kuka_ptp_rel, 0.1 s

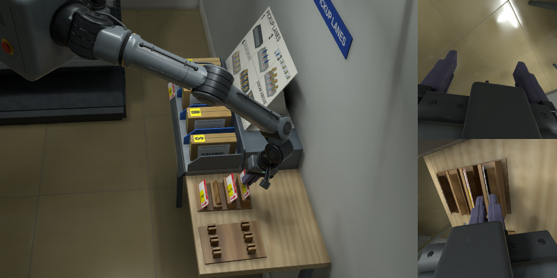R joints 63 61 -122 44 -46 48 41, 336 -614 86, -9 38 -92, 67 -66 -34, 8. L joints 21 0 18 79 -35 -101 18, 537 315 154, 0 0 -100, 0 -100 0, 94. Torso joints 641. Base. Camera -671 -1137 1397, 58 40 -71, 62 -78 7

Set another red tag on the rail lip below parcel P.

R: GRIP(0.4)
